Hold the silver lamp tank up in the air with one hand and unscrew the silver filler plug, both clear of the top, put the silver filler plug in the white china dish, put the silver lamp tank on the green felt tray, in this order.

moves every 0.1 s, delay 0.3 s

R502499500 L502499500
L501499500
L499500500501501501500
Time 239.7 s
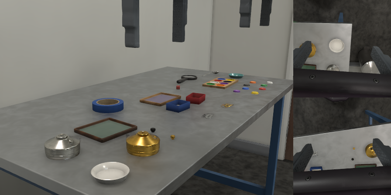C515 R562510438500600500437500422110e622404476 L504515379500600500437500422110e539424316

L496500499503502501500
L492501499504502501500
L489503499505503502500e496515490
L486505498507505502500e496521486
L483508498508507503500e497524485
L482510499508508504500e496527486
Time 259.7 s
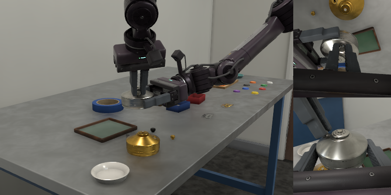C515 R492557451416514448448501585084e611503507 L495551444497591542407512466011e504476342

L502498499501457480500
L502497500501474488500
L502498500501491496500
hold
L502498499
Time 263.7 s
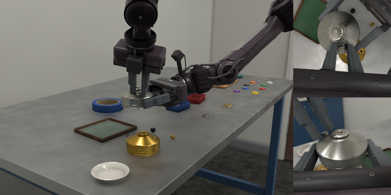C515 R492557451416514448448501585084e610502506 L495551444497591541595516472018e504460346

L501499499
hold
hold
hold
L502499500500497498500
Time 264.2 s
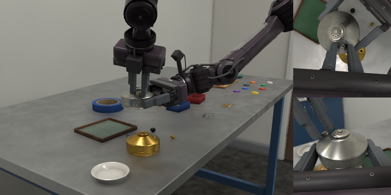C515 R492557451415514448448501585084e610502506 L495551444497591541595516472018e504461346

L502499500501479491500
L502499500502461483500
L502499500502454479500
L502499500502453478500
L502499500502452479500e499505503
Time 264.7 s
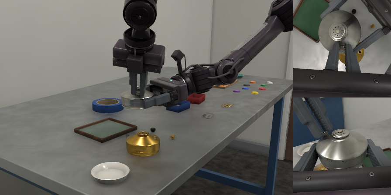C515 R492557451416514448448501585084e610502506 L495551444497591541599510486011e504461345

L502499500502452479500
L502499500502452479500
L502500499502452478500
L502499500502452478500
L502499500501452479500e499506503
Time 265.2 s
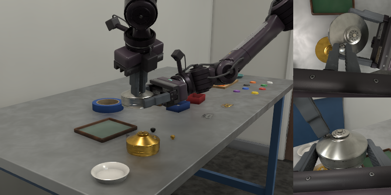C515 R492557451416514448448500585084e610501505 L495550445497591541567471568011e504465344

L502499500501452479500
L502499500502452478500
L502499500502452478500e499504503
L502499500502453478500
L502499500502453479500
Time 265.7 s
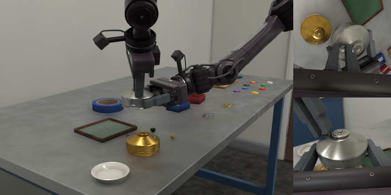C515 R492557451416514448448501585084e610502505 L495551444496591541472460587011e504470343

L502499500501452479500
L502499499502452478500
L502499500502452478500e500506501
L502499500502452478500
L502499500502452478500
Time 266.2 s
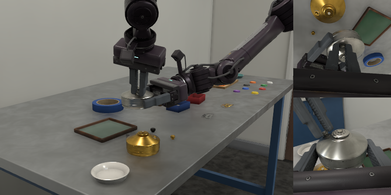C515 R492557451416514448448500585084e610502506 L495550444496591541404486523011e504473343

L502499499502452478500e500505502
L502498499502453479500
L502497499502453479500
L502497499502455480500
L502498499501472487500
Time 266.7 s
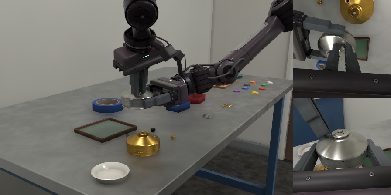C515 R492557451416514448448500585084e610502506 L495550444497591541427526437011e505477342

hold
L502498500
hold
L502499500500500500500
hold
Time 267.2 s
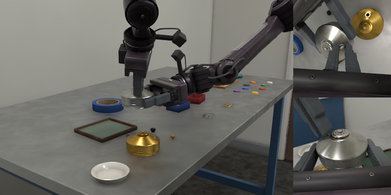C515 R492557451416513448447501585084e610502506 L495550444497591541486541410011e505479342

hold
hold
L502499499500501500510
L502499500500501500507
hold
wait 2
